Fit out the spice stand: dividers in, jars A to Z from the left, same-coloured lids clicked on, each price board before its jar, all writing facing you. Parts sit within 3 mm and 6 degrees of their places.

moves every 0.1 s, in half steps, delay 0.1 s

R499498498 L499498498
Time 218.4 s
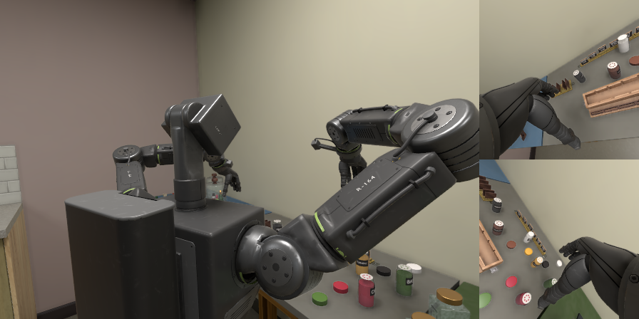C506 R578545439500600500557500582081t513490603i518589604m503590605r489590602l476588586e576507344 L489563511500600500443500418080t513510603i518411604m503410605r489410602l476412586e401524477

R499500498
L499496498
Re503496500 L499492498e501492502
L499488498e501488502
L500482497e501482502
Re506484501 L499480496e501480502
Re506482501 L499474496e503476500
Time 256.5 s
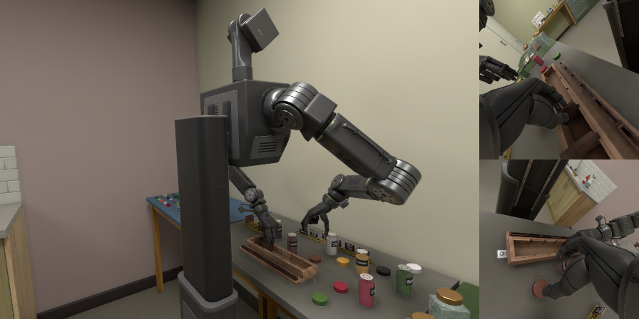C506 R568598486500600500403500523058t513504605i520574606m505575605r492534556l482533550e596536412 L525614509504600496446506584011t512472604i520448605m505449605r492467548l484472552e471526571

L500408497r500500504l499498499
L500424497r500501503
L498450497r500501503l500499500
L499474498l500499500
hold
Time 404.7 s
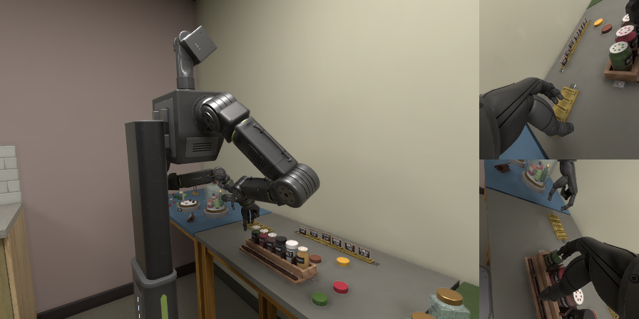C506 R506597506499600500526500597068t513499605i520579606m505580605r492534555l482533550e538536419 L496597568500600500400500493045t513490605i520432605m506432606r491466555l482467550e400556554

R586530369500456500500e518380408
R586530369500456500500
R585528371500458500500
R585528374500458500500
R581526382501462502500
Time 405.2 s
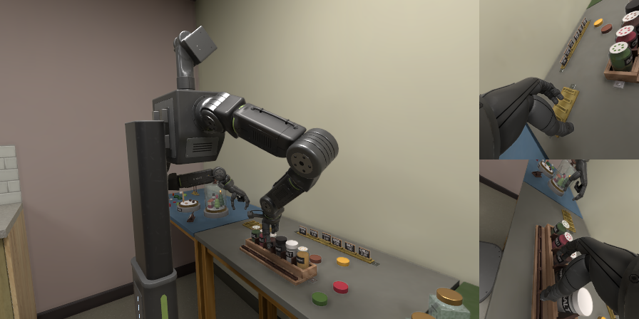C506 R523604480500600500495500600068t513498605i520579606m505580605r492534555l482533550e542513402 L496597568500600500400500493045t513490605i520432605m506432606r491466555l482467550e400556554

R580524391502464499500
R581524392502466499500
R585526384500462497500
R584530376497458500500e499490496
R579532369496456501500e490512490
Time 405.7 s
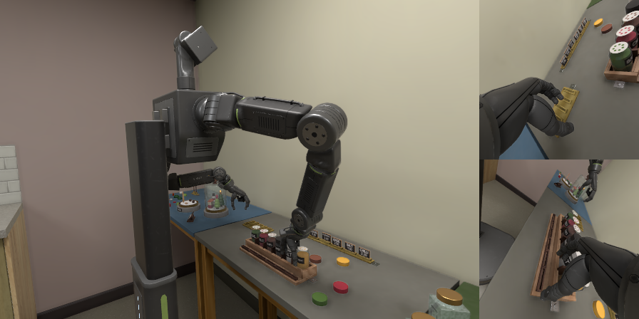C506 R540609458500600502471498596068t513498605i520579606m505580605r492534555l482533550e548499403 L496597568500600500400500493045t513490605i520432605m506432606r491466555l482467550e400556554

R574538376493458500500e489530496
R564544393494464499500e492542506
R549550422496474501500e495554516
R528554454497484500500e496558521
R511544479e495546516
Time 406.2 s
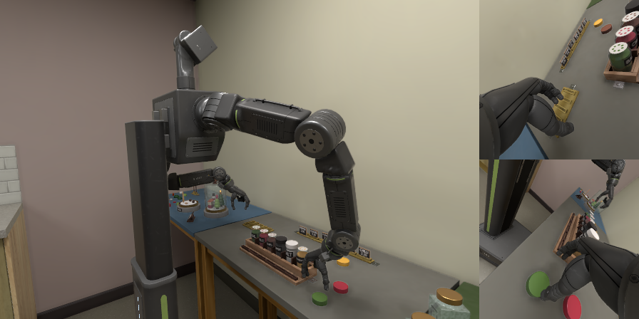C506 R554617436500600501447499585068t513498605i520579606m505580605r492534555l482533550e546505403 L496596568500600500400500493045t513490605i520432605m506432606r491466555l482467550e400556553

R501528494
hold
hold
R497500500
hold
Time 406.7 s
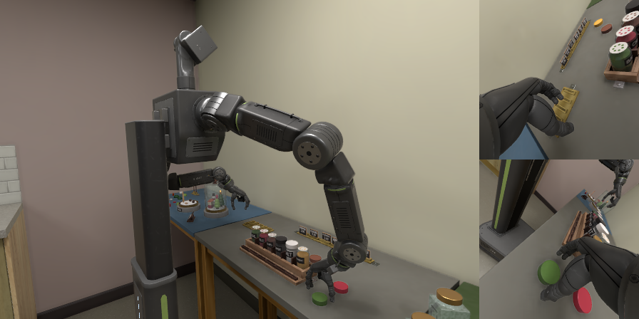C506 R556622433500600500444500583068t513498605i520579606m505580605r492534555l482533550e546511405 L496597568500600500400500493045t513490605i520432605m506432606r491466555l482467550e400556553

hold
R497510500t500503500i500497500m500495500
R497522500
R497528500t500503500i500497500m500495500
R497526500t500503500i500497500m500495500
R498518501t500503500i500497500m500495500
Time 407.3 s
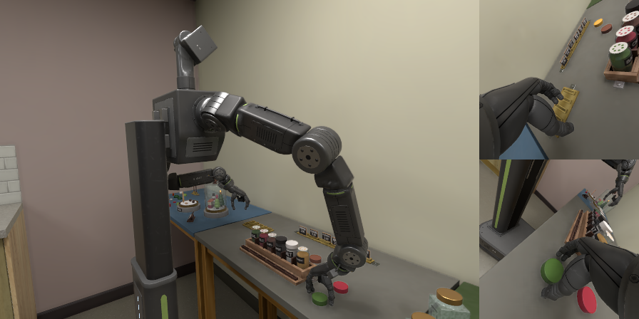C506 R556626433500600500444500583061t513502605i520576606m505575605r492534555l482533550e545513407 L496597568500600500400500493045t513490605i520432605m506432606r491466555l482467550e400556553

Ri500497500m500495500
Rt500503500i500497500m500495500
Rt500503500i500496500m500495500
Rm500495500
Rt500503500i500496500m501495500
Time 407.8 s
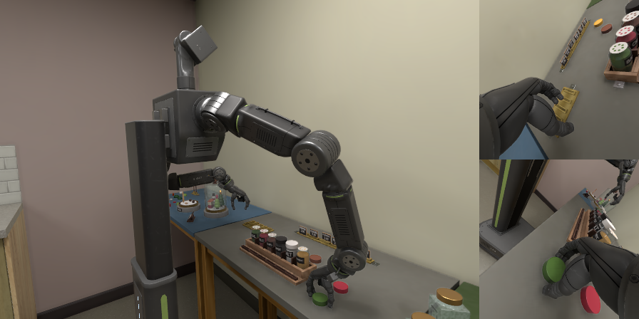C506 R556628433500600500444500583051t513506605i520571606m505567605r492534555l482533550e545516408 L496597568500600500400500493045t513490605i520432605m506432606r491466555l482467550e400556553

Rt500503500i500496500m501495500
Ri500496500m500495500
Rt500503500i500495500m500495500
Rt500499500i500495500m499500500
Ri500494500m500501500
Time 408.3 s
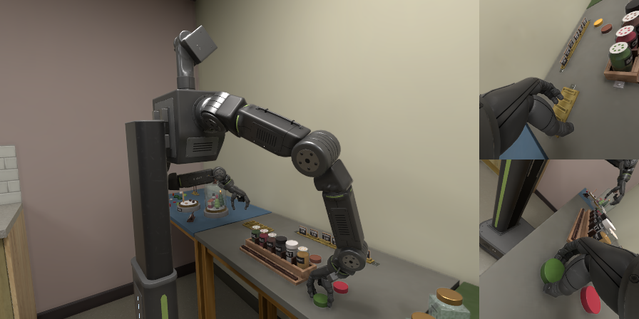C506 R556628433500600500444500583043t513508605i520565606m505561606r492534555l482533550e545516408 L496597568500600500400500493045t513490605i520432605m506432606r491466555l482467550e400556553

Ri500494500
Ri500493500
Rt500505500i500497499m500497499
Rt501516499i499494498m500492498r500500498l500500498
Rt502526496i498491497m500489496
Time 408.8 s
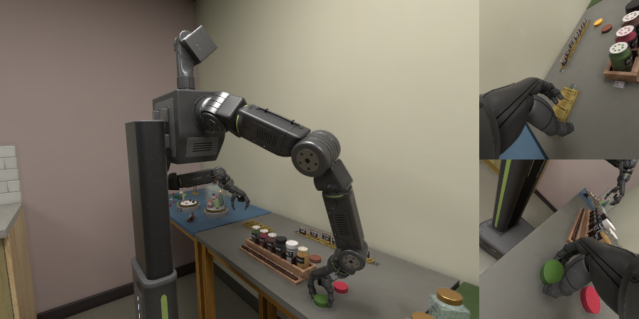C506 R556628433500600500444500583042t513506605i520560606m505561605r492534555l482533550e545516408 L496597568500600500400500493045t513490605i520432605m506432606r491466555l482467550e400556553

Rt502525496i498488497m500490497r500500497l501500498
Rt502526495i498486497m499488497l501500498
Rt501525495i499485497r500500498
R497498502m500488496r500500498l500500498
Rr500500498l500500498
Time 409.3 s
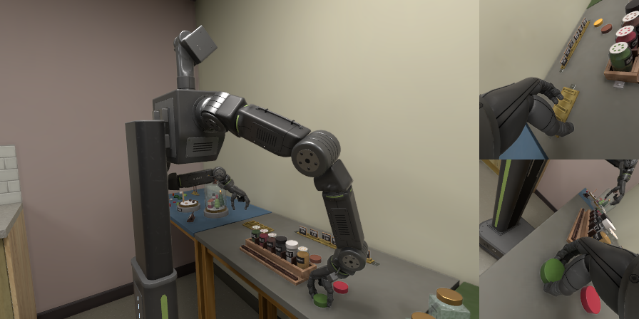C506 R556628433500600500444500583038t513509605i520560606m504559605r492534552l483533547e545516408 L496597568500600500400500493045t513490605i520432605m506432606r491466555l482467550e400556553

hold
R497498500t502526495r500500498l500500498
hold
hold
R497490500r500501498l500501499
R495482504
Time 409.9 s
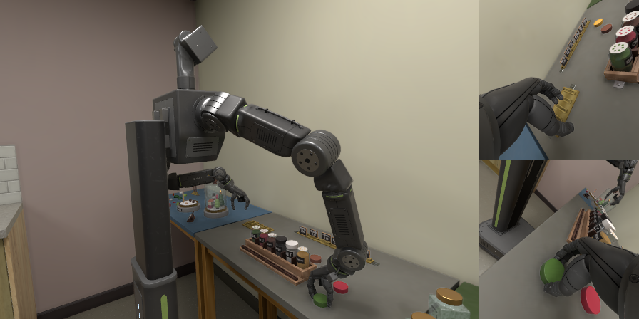C506 R556628433500600500444500583038t513509605i521560606m506559605r492534549l482533544e545515408 L496597568500600500400500493045t513490605i520432605m506432606r491466555l482467550e400556553

R480468520500508500500
R459458542500516500500
R434450568500528500500r499501499l500501499
R415448593500536500500
R405448613501542502500
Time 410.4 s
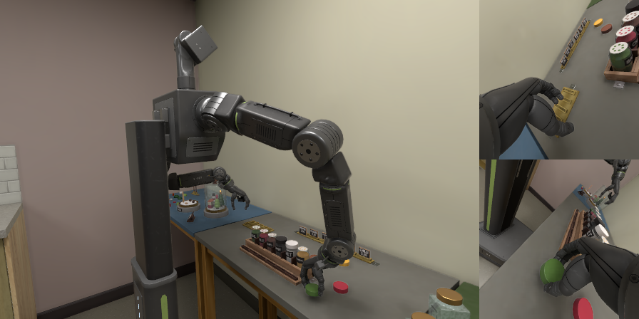C506 R550621440500600499452501588038t513509605i521560606m506559605r492535547l482535543e545509403 L496597568500600500400500493045t513490605i520432605m506432606r491466555l482467550e400556553

R404446624503546500500
R407446632503548500500
R414446634503548500500
R419446638501548502500
R426446640501546502500t503526495r500501500
